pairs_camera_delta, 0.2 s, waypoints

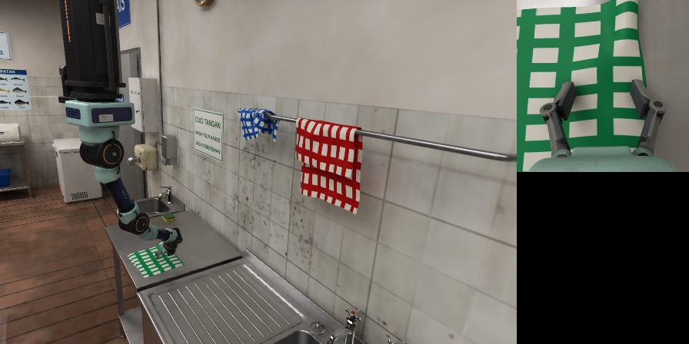R -536 472 1813, -43 58 69, 78 -13 61, 76. Base. Camera 985, 4 -96 -27

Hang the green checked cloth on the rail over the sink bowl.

position x=+0 y=+1 z=+0 rotation rx=-0.1 ry=+0.0 rz=-0.1 | base forward=+0 left=+0 turn_left=+0.0
